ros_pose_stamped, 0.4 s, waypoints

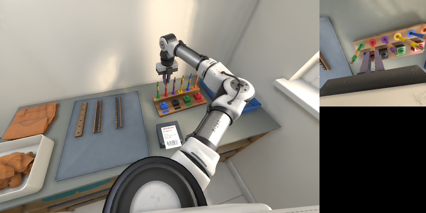R 817 -88 988, 1 -1 -100, 26 -97 1, 11. Base. Camera 246 -6 1464, 62 -5 -78, -7 -100 0
pose: {position: {x: 0.8169, y: -0.0875, z: 0.9884}, orientation: {x: 0.991, y: 0.131, z: 0.002, w: 0.003}}
gripper: {position: 0.0112}
base: {forward: 0.0000, left: 0.0000, turn_left: 0.000}

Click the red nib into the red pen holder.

pose: {position: {x: 0.8169, y: -0.0874, z: 0.9794}, orientation: {x: 0.991, y: 0.131, z: 0.002, w: 0.003}}
gripper: {position: 0.0002}
